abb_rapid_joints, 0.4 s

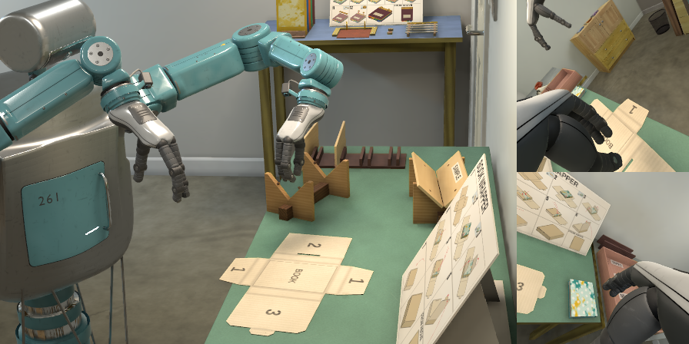R joints 119 19 -72 88 -111 100 -116, 585 -60 276, 0 0 -100, 100 0 0, 96, tips 15 -12 123, 21 106 124, 4 106 125. L joints -32 113 47 93 141 -67 -62, 502 328 160, 0 -5 -100, -27 96 -5, 24, tips 15 -28 125, 21 -66 125, 5 -67 125. Torso joints 192. Base. Camera 1677 -824 777, -70 63 -35, 68 73 -6
T_ROB_R: MoveAbsJ [119.0,18.5,-71.7,87.6,-111.2,99.5,-116.1], vmax, fine, tool0;
T_ROB_R: g_MoveTo 96.0;
T_ROB_R: Set_thumb [15.0,-12.0,123.1];
T_ROB_R: Set_index [21.2,105.6,124.3];
T_ROB_R: Set_middle [4.0,106.3,125.3];
T_ROB_L: MoveAbsJ [-31.6,112.8,46.5,93.3,140.6,-67.0,-62.3], vmax, fine, tool0;
T_ROB_L: g_MoveTo 23.6;
T_ROB_L: Set_thumb [15.1,-27.6,124.6];
T_ROB_L: Set_index [20.9,-65.6,125.4];
T_ROB_L: Set_middle [4.6,-66.7,125.5];
Set_torso [191.8];
Set_base [0.0,0.0,0.0];

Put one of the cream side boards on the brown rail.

T_ROB_R: MoveAbsJ [119.1,18.4,-71.7,87.6,-111.2,99.6,-115.9], vmax, fine, tool0;
T_ROB_L: MoveAbsJ [-31.6,112.6,46.5,93.4,140.6,-67.1,-62.4], vmax, fine, tool0;
T_ROB_L: g_MoveTo 23.5;
T_ROB_L: Set_thumb [14.6,-27.5,124.9];
T_ROB_L: Set_index [20.9,-65.2,125.3];
T_ROB_L: Set_middle [4.1,-66.8,125.2];
Set_base [26.1,-37.1,1.2];
